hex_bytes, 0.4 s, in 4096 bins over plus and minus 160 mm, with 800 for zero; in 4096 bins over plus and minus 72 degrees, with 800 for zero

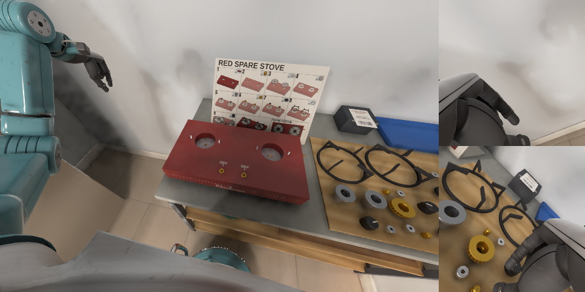R 586 386 60, 0 100 -1, 22 1 98, 12, tips 15 28 124, 15 66 125, 6 43 74. L -396 270 491, 0 100 0, 8 0 -100, 9, tips 15 -30 124, 15 -63 126, 6 -44 74. Base. Head 13 51. Camera 1317, 0 78 62, 100 0 0

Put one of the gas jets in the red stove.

7FF80399E7F9801800DF98008008008008008008008008007F9805992800800800E70800800800800800800800800800800800800800800
